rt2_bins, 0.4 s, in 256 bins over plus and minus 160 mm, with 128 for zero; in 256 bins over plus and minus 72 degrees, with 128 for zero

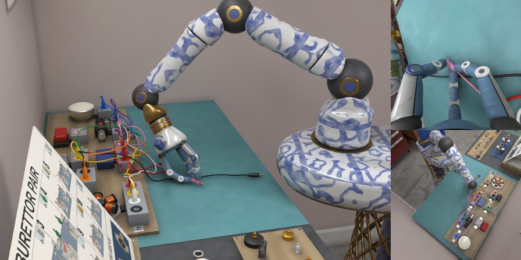R 466 55 831, -50 36 -78, 63 -47 -62, 15, tips 0 -28 147, 8 0 143, -11 0 144. Base. Camera 407 1186 1476, 4 -91 -41, -100 -4 1

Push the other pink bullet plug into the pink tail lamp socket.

0 128 128 128 128 128 128 228 128 128 128 123 127 122 138 122 120 128 128 128
